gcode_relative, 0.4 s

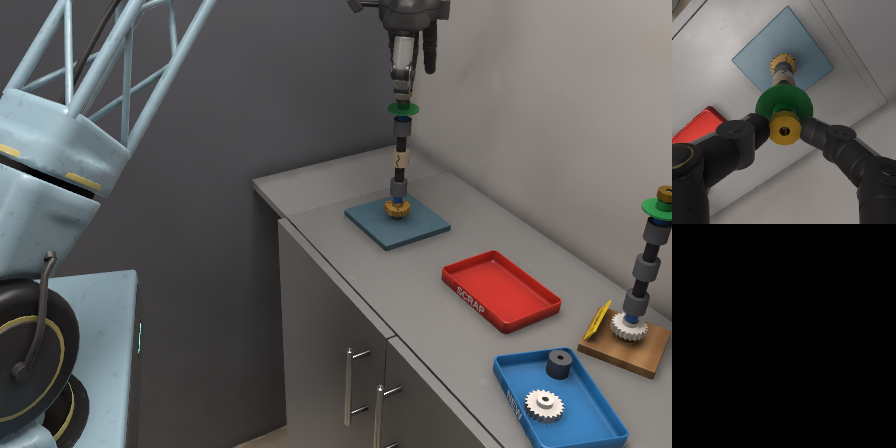R 620 603 1081, 0 1 -100, 42 91 1, 21, tips 0 -23 176, 30 109 170, 0 22 178, -30 108 170. Camera 276 -498 1514, 17 83 -53, 98 -20 1

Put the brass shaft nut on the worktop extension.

G91 G1 X0.1 Y-0.2 Z0.2 A0.0 B-0.2 C36.3 S6.5
